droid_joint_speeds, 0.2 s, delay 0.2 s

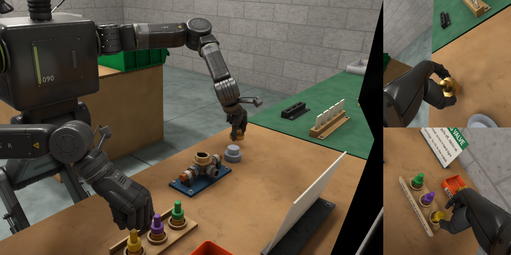R joints 75 39 -78 86 65 -54 19, 588 -144 87, 0 0 -100, 86 50 0, 18, tips 15 24 124, 15 70 125, 7 44 75, -10 40 66, -21 39 60. L joints 100 58 -123 93 69 -92 142, 439 469 47, 0 0 -100, 24 -97 0, 46, tips 14 -13 124, 24 -74 125, 7 -75 126, -10 -43 56, -22 -42 51. Torso joints 287. Base. Camera 1042 -486 563, -60 69 -40, 75 66 2

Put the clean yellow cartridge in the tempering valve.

[-0.01, 0.00, 0.00, 0.00, 0.00, 0.01, 0.00, 0.82, 0.000, 0.000, 0.000, 0.000, 0.000, 0.000, 0.000, 0.000, 0.000, 0.000, 0.000, 0.000, 0.000, 0.000, 0.000, 0.00, 0.00, 0.00, 0.00, 0.00, 0.00, 0.00, 0.68, 0.000, 0.000, 0.000, 0.000, 0.000, 0.000, 0.000, 0.000, 0.000, 0.000, 0.000, 0.000, 0.000, 0.000, 0.000, 0.000, 0.000, 0.000, 0.00]
